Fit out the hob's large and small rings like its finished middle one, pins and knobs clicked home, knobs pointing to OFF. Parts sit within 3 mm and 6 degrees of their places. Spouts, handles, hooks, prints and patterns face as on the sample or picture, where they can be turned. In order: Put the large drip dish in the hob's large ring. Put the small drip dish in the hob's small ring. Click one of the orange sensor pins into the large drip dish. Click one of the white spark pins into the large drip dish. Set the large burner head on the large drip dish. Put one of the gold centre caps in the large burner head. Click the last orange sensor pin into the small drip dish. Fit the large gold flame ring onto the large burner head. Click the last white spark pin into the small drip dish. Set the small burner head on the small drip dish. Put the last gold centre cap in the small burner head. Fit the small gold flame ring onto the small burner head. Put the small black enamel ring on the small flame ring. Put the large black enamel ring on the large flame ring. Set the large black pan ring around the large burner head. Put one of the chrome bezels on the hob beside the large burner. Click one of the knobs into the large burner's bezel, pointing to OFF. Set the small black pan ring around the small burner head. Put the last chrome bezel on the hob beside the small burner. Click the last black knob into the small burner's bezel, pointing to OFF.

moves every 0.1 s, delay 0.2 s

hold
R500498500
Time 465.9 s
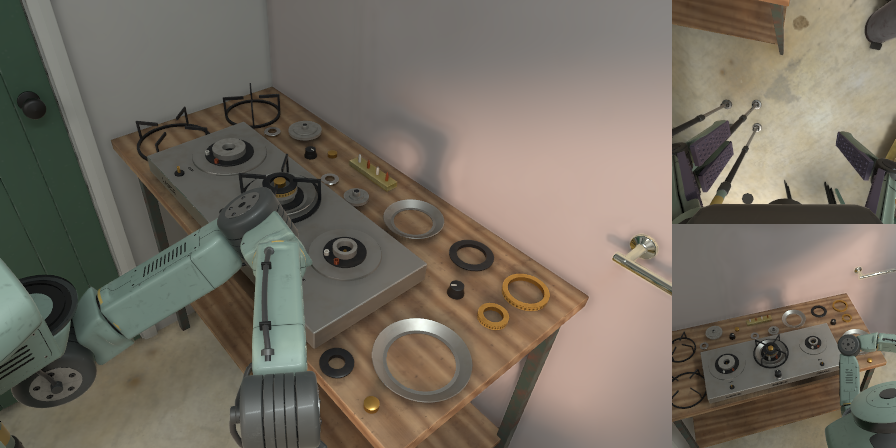C541 R488676315500600500575500433120e472635402

R500492500e500492500
R500488500e500487500
R500490500e500489500
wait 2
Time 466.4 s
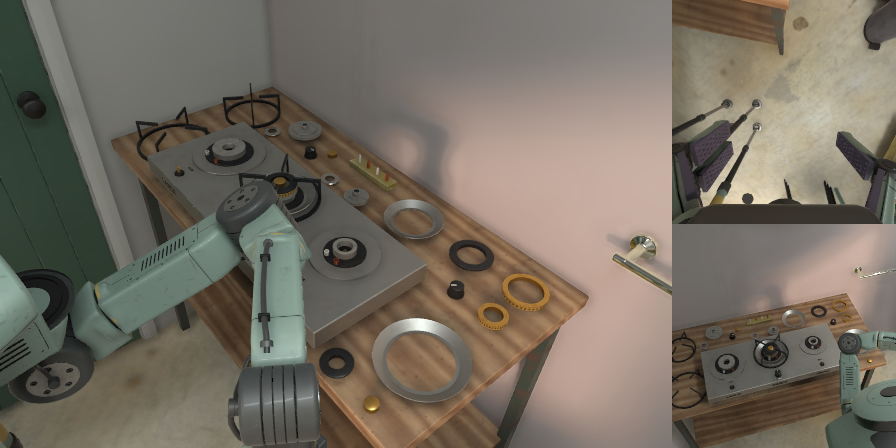C541 R488672315500600500575500433120e471632402

R500500500
hold
hold
R502491503
R505484508
R514487521
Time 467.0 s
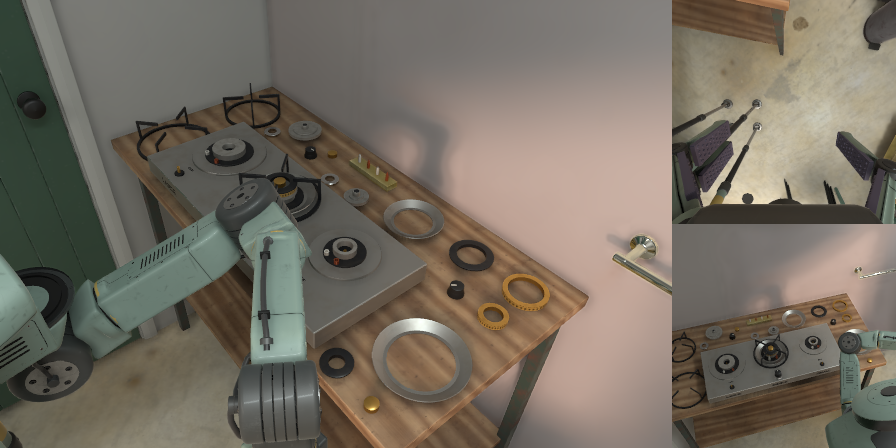C541 R489672316500600500575500433120e471631402

R524494535
R530499543
R531499544e490507525
R529499542e489505523
R529500544
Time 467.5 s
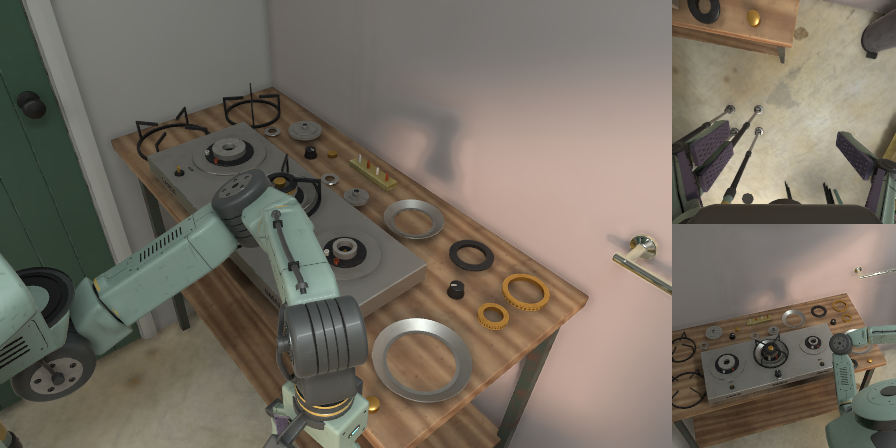C541 R500667332500600499575500433120e468633411

R529501544
R530500543
R529500542e489496512
R530500543e486488510
R529499543e491494507
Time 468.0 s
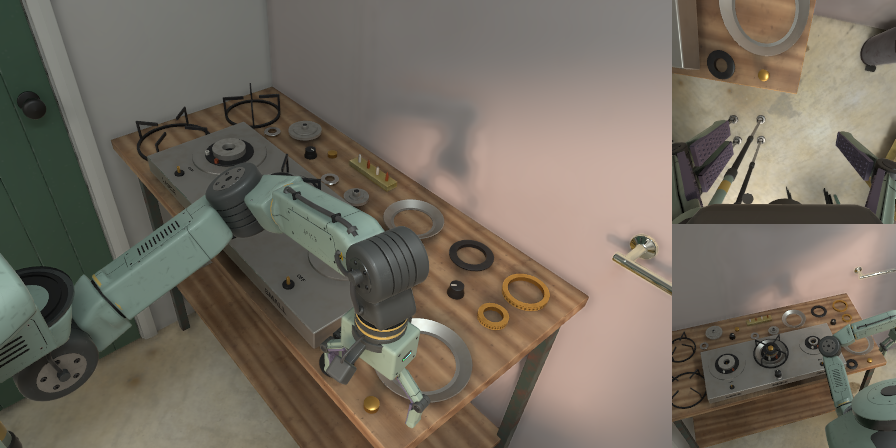C541 R514667353500600499575500433120e463637421

R530499543e496501505
R530500543e500503502
R530500543e502503500
R530500543e503502497
R529502541e506502494
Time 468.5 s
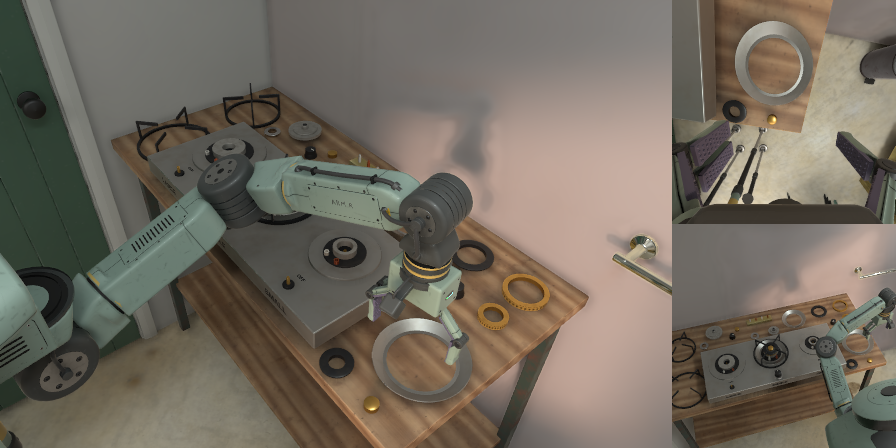C541 R532666380499600499575500433120e460635425

R523507532
R516512521
R508511510
R503508503
R500505500
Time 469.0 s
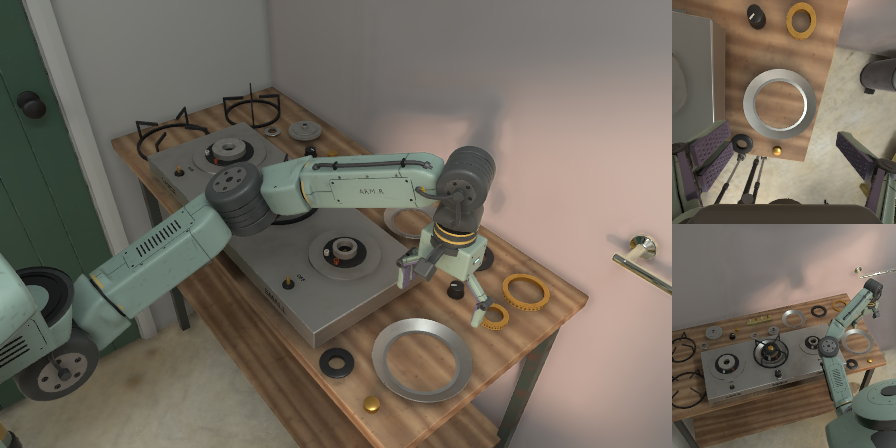C541 R544670398499600499575500433120e462638423

hold
hold
hold
B500498499
B501493495
B502485490
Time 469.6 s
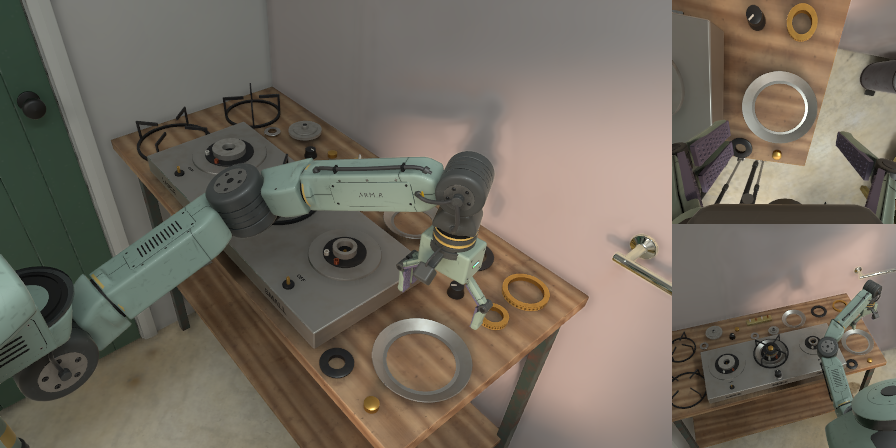C541 R544672398500600500575500433120e462639424

B503477485
B504470481
B505465477
B505463476
B504463476
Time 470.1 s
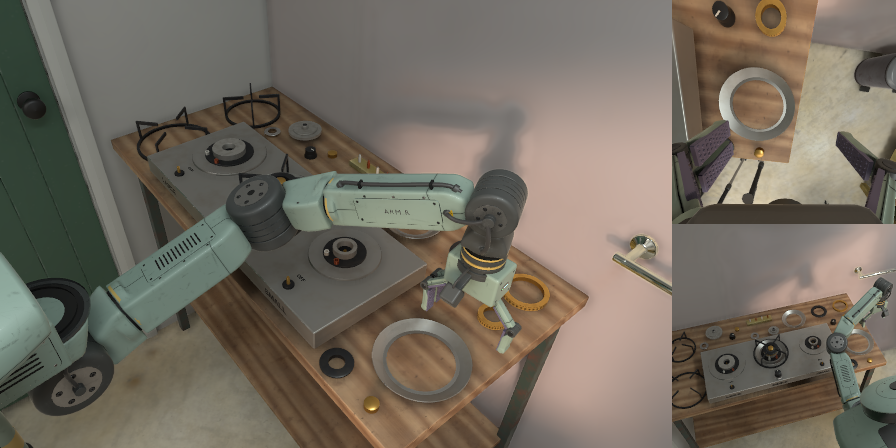C541 R555672385500600500572500430120e474639414

B504464476
B504466478
B504470480
B503476484
B502484489
